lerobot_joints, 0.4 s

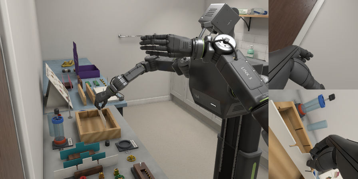R joints 53 82 -68 113 32 -62 40, 492 -465 992, 1 -48 -88, 100 -2 3, 1, tips 12 32 105, 19 46 105, 5 45 105, -8 34 53, -18 33 48. L joints 73 58 -27 135 49 -65 119, 464 145 1434, 52 -84 -15, -83 -46 -30, 81, tips 13 10 103, 18 -89 104, 3 -89 105, -11 -90 102, -24 -88 86. Torso joints 792. Base. Camera 794 810 1535, -35 -88 -32, -93 38 0
{"right_j1.pos": 52.6, "right_j2.pos": 82.1, "right_j3.pos": -68.4, "right_j4.pos": 112.6, "right_j5.pos": 32.0, "right_j6.pos": -62.1, "right_j7.pos": 39.8, "right_grip.pos": 1, "right_thumb_x.pos": 12.5, "right_thumb_y.pos": 32.0, "right_thumb_z.pos": 104.6, "right_index_x.pos": 19.4, "right_index_y.pos": 45.8, "right_index_z.pos": 105.1, "right_middle_x.pos": 5.3, "right_middle_y.pos": 45.4, "right_middle_z.pos": 105.5, "right_ring_x.pos": -8.4, "right_ring_y.pos": 33.5, "right_ring_z.pos": 53.1, "right_little_x.pos": -18.3, "right_little_y.pos": 32.9, "right_little_z.pos": 48.3, "left_j1.pos": 72.8, "left_j2.pos": 58.5, "left_j3.pos": -27.0, "left_j4.pos": 135.4, "left_j5.pos": 49.0, "left_j6.pos": -64.8, "left_j7.pos": 118.7, "left_grip.pos": 100, "left_thumb_x.pos": 12.6, "left_thumb_y.pos": 10.3, "left_thumb_z.pos": 103.3, "left_index_x.pos": 17.8, "left_index_y.pos": -89.0, "left_index_z.pos": 104.3, "left_middle_x.pos": 3.3, "left_middle_y.pos": -89.5, "left_middle_z.pos": 105.3, "left_ring_x.pos": -10.6, "left_ring_y.pos": -90.1, "left_ring_z.pos": 102.1, "left_little_x.pos": -23.7, "left_little_y.pos": -87.9, "left_little_z.pos": 85.7, "t1.pos": 792.3, "forward.pos": 0.0, "left.pos": 0.0, "turn_left.pos": 0.0}

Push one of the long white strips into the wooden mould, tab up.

{"right_j1.pos": 51.2, "right_j2.pos": 80.9, "right_j3.pos": -69.2, "right_j4.pos": 111.7, "right_j5.pos": 29.4, "right_j6.pos": -62.0, "right_j7.pos": 40.9, "right_grip.pos": 0, "right_thumb_x.pos": 12.5, "right_thumb_y.pos": 34.2, "right_thumb_z.pos": 104.0, "right_index_x.pos": 19.2, "right_index_y.pos": 44.8, "right_index_z.pos": 104.8, "right_middle_x.pos": 5.2, "right_middle_y.pos": 44.3, "right_middle_z.pos": 105.0, "right_ring_x.pos": -8.4, "right_ring_y.pos": 33.6, "right_ring_z.pos": 53.5, "right_little_x.pos": -18.1, "right_little_y.pos": 32.9, "right_little_z.pos": 48.3, "left_j1.pos": 72.8, "left_j2.pos": 58.5, "left_j3.pos": -27.1, "left_j4.pos": 135.5, "left_j5.pos": 49.0, "left_j6.pos": -64.8, "left_j7.pos": 118.8, "left_grip.pos": 100, "left_thumb_x.pos": 12.6, "left_thumb_y.pos": 10.3, "left_thumb_z.pos": 103.3, "left_index_x.pos": 17.8, "left_index_y.pos": -89.0, "left_index_z.pos": 104.3, "left_middle_x.pos": 3.3, "left_middle_y.pos": -89.5, "left_middle_z.pos": 105.3, "left_ring_x.pos": -10.6, "left_ring_y.pos": -90.1, "left_ring_z.pos": 102.1, "left_little_x.pos": -23.7, "left_little_y.pos": -87.9, "left_little_z.pos": 85.7, "t1.pos": 792.3, "forward.pos": 0.0, "left.pos": -0.2, "turn_left.pos": 0.0}
